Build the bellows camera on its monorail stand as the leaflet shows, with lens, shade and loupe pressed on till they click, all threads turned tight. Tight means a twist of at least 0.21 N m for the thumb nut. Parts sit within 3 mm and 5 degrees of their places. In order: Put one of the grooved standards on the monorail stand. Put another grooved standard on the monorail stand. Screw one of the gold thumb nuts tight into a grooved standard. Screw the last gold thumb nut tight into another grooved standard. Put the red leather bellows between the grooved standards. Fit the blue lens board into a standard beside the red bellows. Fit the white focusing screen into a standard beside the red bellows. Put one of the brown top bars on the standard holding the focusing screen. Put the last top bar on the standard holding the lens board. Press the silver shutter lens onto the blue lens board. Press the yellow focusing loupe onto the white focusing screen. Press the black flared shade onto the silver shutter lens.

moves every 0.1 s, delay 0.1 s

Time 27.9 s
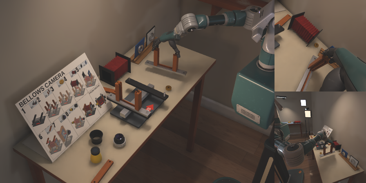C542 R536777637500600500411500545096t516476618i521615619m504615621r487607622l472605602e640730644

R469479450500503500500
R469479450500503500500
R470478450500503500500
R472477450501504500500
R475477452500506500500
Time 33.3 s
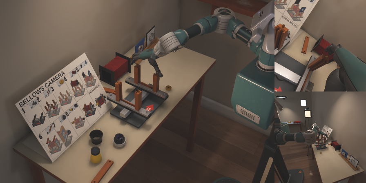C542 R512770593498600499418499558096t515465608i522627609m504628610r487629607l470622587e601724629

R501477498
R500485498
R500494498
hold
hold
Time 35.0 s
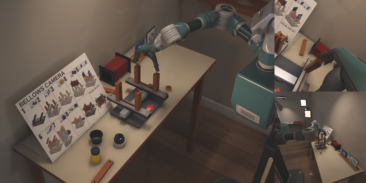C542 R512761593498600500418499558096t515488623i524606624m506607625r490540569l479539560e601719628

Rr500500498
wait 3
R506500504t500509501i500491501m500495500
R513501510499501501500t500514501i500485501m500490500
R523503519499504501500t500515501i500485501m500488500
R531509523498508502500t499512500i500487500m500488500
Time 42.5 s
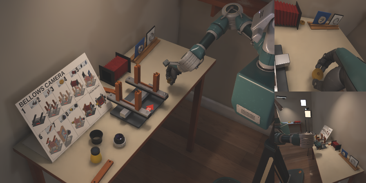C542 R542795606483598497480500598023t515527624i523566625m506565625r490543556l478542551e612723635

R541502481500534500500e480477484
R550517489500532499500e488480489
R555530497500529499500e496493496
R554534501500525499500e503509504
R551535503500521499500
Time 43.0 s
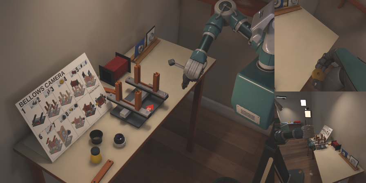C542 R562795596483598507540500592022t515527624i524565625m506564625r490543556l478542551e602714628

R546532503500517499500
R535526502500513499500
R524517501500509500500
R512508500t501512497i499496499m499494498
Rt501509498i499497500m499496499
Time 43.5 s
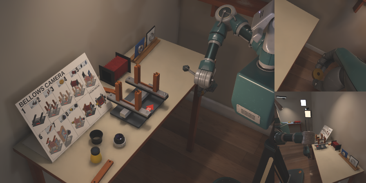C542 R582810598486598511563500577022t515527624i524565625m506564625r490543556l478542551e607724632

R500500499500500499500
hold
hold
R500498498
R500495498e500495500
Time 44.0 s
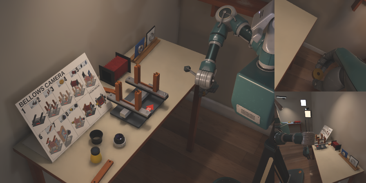C542 R584811598487599511564500577023t515527624i524566625m505565625r490543556l478542551e607724633

R500489499e501490500
R500484499e501484501
R500479499e501480501
R500475498e501476501
R500472499e502473501
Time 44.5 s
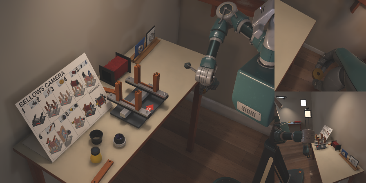C542 R584804598487599511564500577023t515527624i524566625m505565625r490543556l478542551e607718633

R500473499e502475501
R500475499e501475501
R500477498e500477500
R500478498e500478500
R500479498e500479500
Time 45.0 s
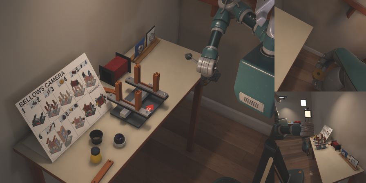C542 R583793598487599511564500577023t515527624i524566625m505565625r490543556l478542551e608706633

R500478499e501479501
R500477499e501477501
R500476499e501476501
R501476498e500475500
R500475498e501475501
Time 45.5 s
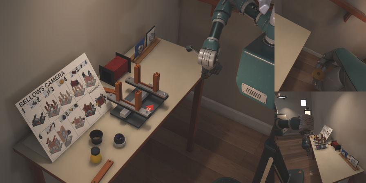C542 R583780598487599511564500577023t515527624i524566625m505565625r490543556l478542551e608695633

R500476498e501477501
R500476499e501476501
R500476499e501476501
R500475499e501475501
R500474498e501475501
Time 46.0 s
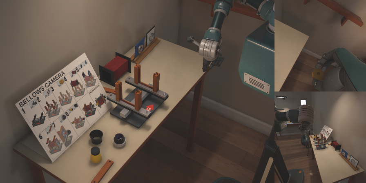C542 R583768598487599511564500577023t515527624i524566625m505565625r490543556l478542551e608682633

R500474498e501474501
R500475498e501475501
R500479499e500478500
R500484499e499481500
R500489498i499495499m501495498e500486501
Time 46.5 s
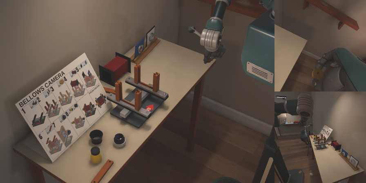C542 R583756598487599511564500577023t515527624i524566625m505565625r490543556l478542551e608670633

R500494498
hold
hold
hold
hold
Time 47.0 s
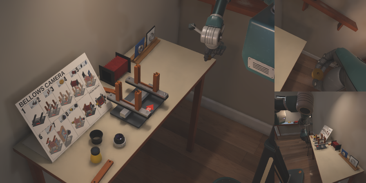C542 R583753598487599511564500577023t515527624i524566626m507565625r490543556l478542551e607667633

B502501504
B505502512
B510504524
B514506536
B519508547
B522509556
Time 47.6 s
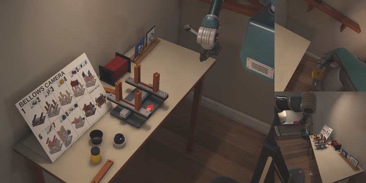C542 R576753597486598511560500580023t515527624i524566626m507565625r490543556l478542551e597667632

B526511564
B528513572
B531514578
B532515582
B533515584
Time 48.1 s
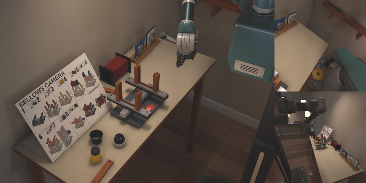C542 R546753586484599507540500592023t515527624i524566626m507565625r490543556l478542551e559667625

B533516586
B534516586
B533516584
B532515580
B529513576
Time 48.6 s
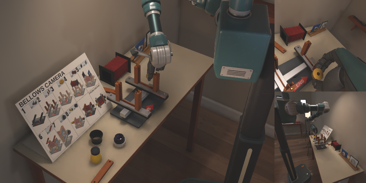C542 R512753562483599502511500599023t515527624i524566626m507565625r490543556l478542551e513667604

B527512570
B524511562
B521509553
B518507543
B513505533
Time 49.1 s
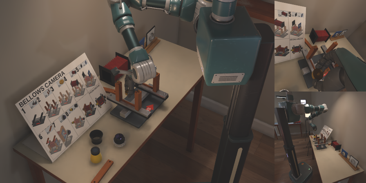C542 R491753537483599498488500599023t515527624i524566626m507565625r490543556l478542551e483667577

B509504522
B504502511
hold
hold
hold
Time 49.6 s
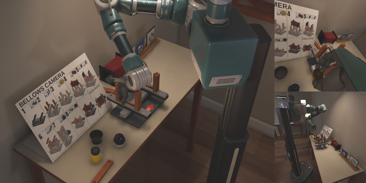C542 R486753528483599497481500598023t515527624i524566626m507565625r490543556l478542551e475667568

hold
hold
hold
hold
hold
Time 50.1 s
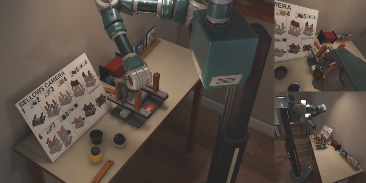C542 R486753528483599497481500598023t515527624i524566626m507565625r490543556l478542551e475667568

R497500499500503500500
R496502500500508500500
R515504503500515500500
R541507509500521501500
R556514515500524501500
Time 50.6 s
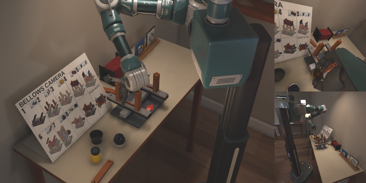C542 R489754529483599499495500600023t515527624i524566626m507565625r490543556l478542551e475669569

R556523519500523500500
R545536524500519500500
R532546527500515500500t501512497i499494498m499494498
R519552527500511500500t501513497i499493498e509532516
R511550524500507500500
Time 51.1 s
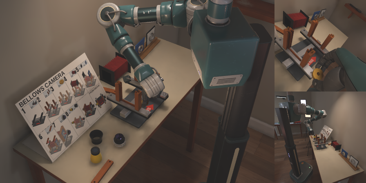C542 R511771541483598505528500596022t515527624i524566625m506564625r490543556l478542551e476686572

R505540518500504500500
R503527512e510520515
R501513506500501500500
R501504502
hold
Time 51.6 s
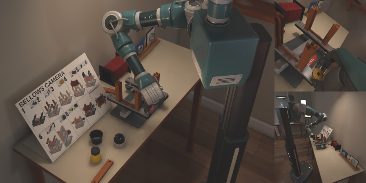C542 R513786548483598506534500594022t515527624i524565625m506564625r490543556l478542551e481698578

hold
hold
hold
R502499499
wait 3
R501500499
R501501500499500500500
R502503500
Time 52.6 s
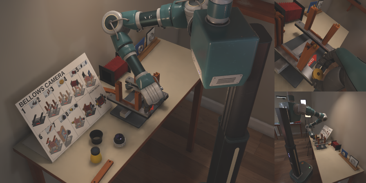C542 R513786548483598506534500594022t515527624i524565625m506564625r490543556l478542551e481697578

R502504500
R501505499e503506504
R501505499e504507506
R501506500t500513497e505508506
R501506499e504507504
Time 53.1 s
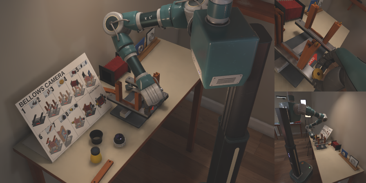C542 R513788548483598505534501594022t515528624i524565625m506564625r490543556l478542551e482700579

R501506499e504507504
R502505499
R501500499
R501499499
hold
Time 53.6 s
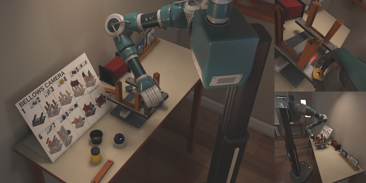C542 R513790548483598505534501594022t515528624i524566625m506564625r490543556l478542551e483702581

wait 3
R502500499t500512497
R503500501500501500500t500506499i500497499m500497499
R504500504500502500500t500499500i500501500m500501500
R505501506500503500500
R505501507501504500500t500500499i500502500m500503500
R505501508501504500500t500501499i500503500m500503500
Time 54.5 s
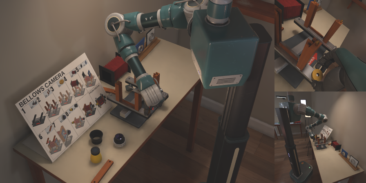C542 R513790549483598505536502593027t516523625i524566625m506565625r490543556l478542551e484702582

R505501508501503499500t500502499i500504500m500504500
R505501508501503499500t500499499i500509500m500509500r500499502l500499501
R505501508501503499500t500497499i500512500m500513500r500498506l501498505
Ri500509500r500498504l500499504
R503501504501501500500r500497504l500500504
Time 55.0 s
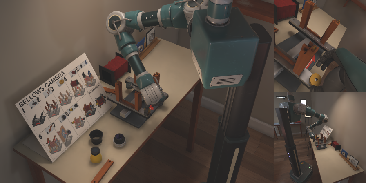C542 R514790552484599506540501592046t515512625i524574625m506573625r490542557l478541551e485702586

Rt500506500r500499505l501499504
Rt500508500l501499504
Rt500510500r500501503
R500501503t500511500r500500502
R497501507t500512500l500500501e503498510
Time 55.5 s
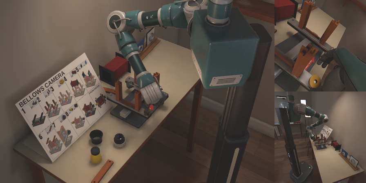C542 R515790553484599506541501591058t515507624i524580625m506581625r490540565l479539559e485702586

R496500512t500513500e507499516
R498500515t502514500m501500500e509500519
R504501516t503517500e509501517
R510501515t501519499
R515500511t497520499
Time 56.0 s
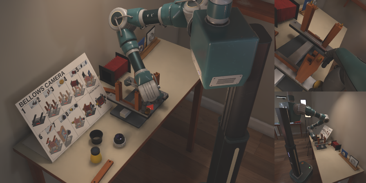C542 R513790557484598506542501591059t518506624i524580625m506581625r490540566l479539560e488701592

R517499504t494512499
R515499497t494504499
R511500492t498493500
R507500489t500489501
R504500487
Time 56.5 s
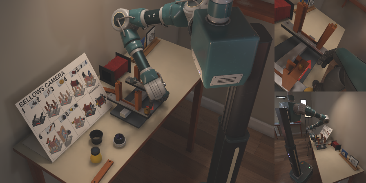C542 R519790559484599507542500591042t514523623i524580625m507581625r490540566l479539560e489704593

R499500487t501492501
R494500487t502491501
R489500490t502490500
R486500495t504490500
R485500501t507491500
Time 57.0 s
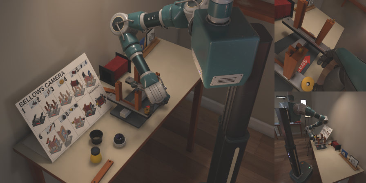C542 R520790554485599507541500591047t512518624i524580625m507581625r490540566l479539560e488706588

R486500507t509495501
R491500511t510500501
R497500514t508505501
R503500513t505509501
R508500512t501511500
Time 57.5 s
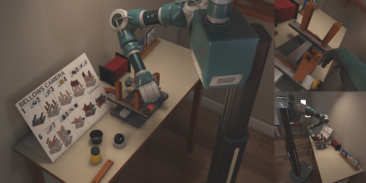C542 R513791556484599507541500591063t519502624i524580625m507581625r490540566l479539560e488702591

R512499509t498513500
R516499505t496513500
R517500499t491512500
R516501493t488507500
R511500488t489501500
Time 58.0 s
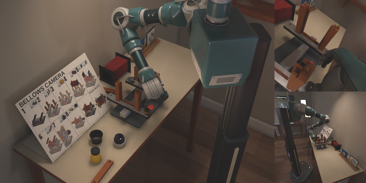C542 R517790560484598507542500591047t525518624i524580625m507581625r490540566l479539560e490703594

R505500485t491497500
R498500486t494495500
R494500489t497493500
R491500492t499493500
R488500496t502493500
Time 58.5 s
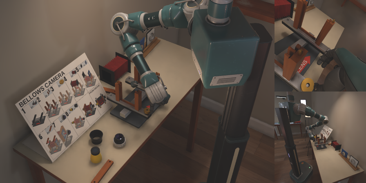C542 R519790554484599507542500591046t510519624i524580625m507581625r490540566l479539560e489706589

R487500500t505493501
R487500506t509494501
R491500511t512498501
R495500515t513503501
R502500515t511509501e502493511
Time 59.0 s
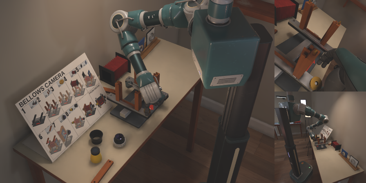C542 R514790554484599506541501591062t509504624i524580625m507581625r490540566l479539560e488703591

R509500514t506512501
R514499509t502514500
R517499504t498514500
R516499498t495509500
R515500493
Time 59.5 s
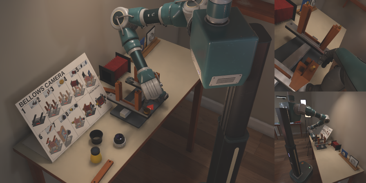C542 R516791560484598507542500591051t526514624i524580625m507581625r490540566l479539560e489702594

R510500489t491500500
R505500486t490496500
R499500485t490493500
R495501486t493490500
R490501490t496487500
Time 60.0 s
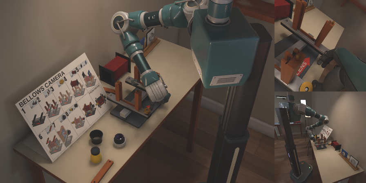C542 R520790556484598507542500591041t514524623i524580625m507581625r490540566l479539560e489706590

R487500495t500487501
R489500499t503489501
R493500501t507493501
Rt509498501
Rt510501501
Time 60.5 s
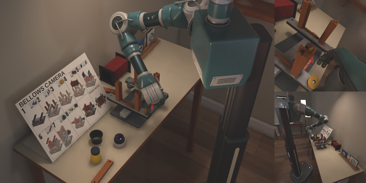C542 R516791553485599507541500591057t507508624i524580625m507581625r490540566l479539560e488705589

Rt509503501
Rt508506500
Rt506507500
Rt505509500
Rt505510500
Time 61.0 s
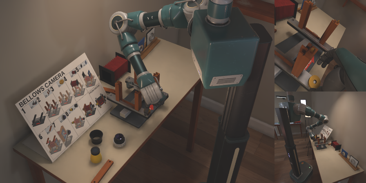C542 R515791553484599507541500591059t515506624i524580625m507581625r490540566l479539560e488705589

Rt504511500
Rt504512500
Rt503513499
R500499504t503514499
R497499508t503514499
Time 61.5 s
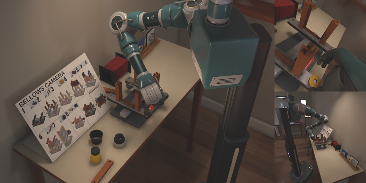C542 R515791553484599507541501591057t516508624i524580625m507581625r490540566l479539560e487705589

R496500512t503515499
R499500516t502516499
R505499516t500517499
R511499513t496516499
R513499507t495508499
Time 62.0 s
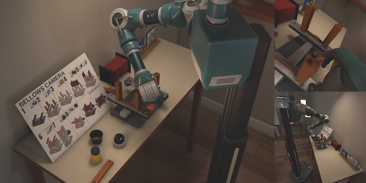C542 R513791558484598507542500591047t521518624i524580625m507581625r490540566l479539560e489702593

R514500502t495501500
R512500498t497492501
R511500493t499489501
R508499490t500490500
R505500487t500492500
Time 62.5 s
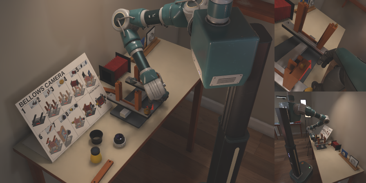C542 R519791559484598507542500591045t515521624i524580625m507581625r490540566l479539560e490704594

R499500485t499490500
R494500486t499489501
R489500489t501488501
R486500495t503489501
R485500501
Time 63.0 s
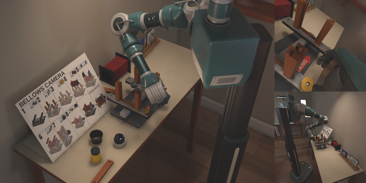C542 R519790553485599507541500591050t510515624i524580625m507581625r490540566l479539560e488706589

R487500507t507496500
R491500511t508501500e500490509
R496500513t508505500
R502499513t506509501
R508499512t503512500
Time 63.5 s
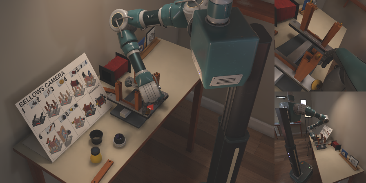C542 R513791556484599507541500591063t517502624i524580625m507581625r490540566l479539560e488703591

R513499509t499514500
R516500505t496514500
R516500499t494511500
R516500493
R511500488t490503500
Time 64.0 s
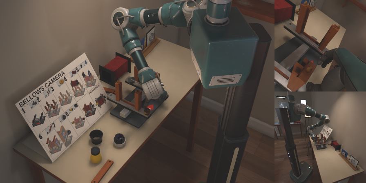C542 R516791560484598507542500591051t526514624i524580625m507581625r490540566l479539560e490703594

R505500485t488499500
R499500486t491496500
R494500487t493491500
R490500492t497492500
R488500496t501492501
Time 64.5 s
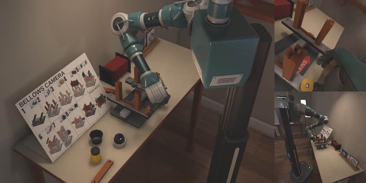C542 R519791554484599507542500591045t510520624i524580625m507581625r490540566l479539560e488706589

R490500499t504492501
R493500500t508494501
Rt510497501
Rt511500501
Rt511502501
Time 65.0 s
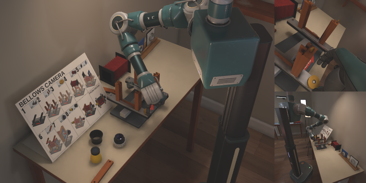C542 R515791553485599507541500591057t508509624i524580625m507581625r490540566l479539560e488705589

Rt509505501
Rt508506500
R500499503t506508500
R499499504t505509500
R498499506t503510500
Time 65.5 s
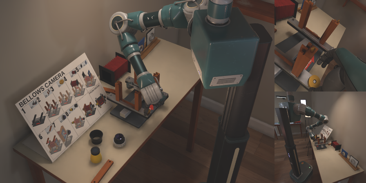C542 R515791553484599507541500591058t517507625i524580625m507581625r490540566l479539560e488705589

R498500507t502512500
R498500508t502513499
R501499509t501514499
R503499509t499515499
R504499508t496514499
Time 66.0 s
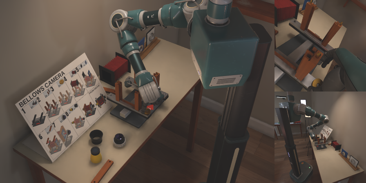C542 R513791555484598507541501591056t521509624i524580625m507581625r490540566l479539560e488703591

R505499507t494512499
R507500505t492509499
R508500504t491507499
R508500503t491501500
R508500503t491497500
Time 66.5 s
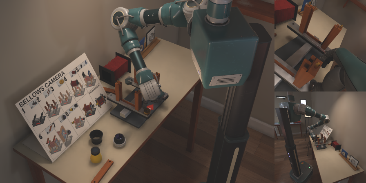C542 R514790559484598507542500591042t520524623i524580625m507581625r490540566l479539560e489702594

R508500501t493493500
R508500500t494491500
R508500499t496490501
R508500498t497490501
R507500496t498489501
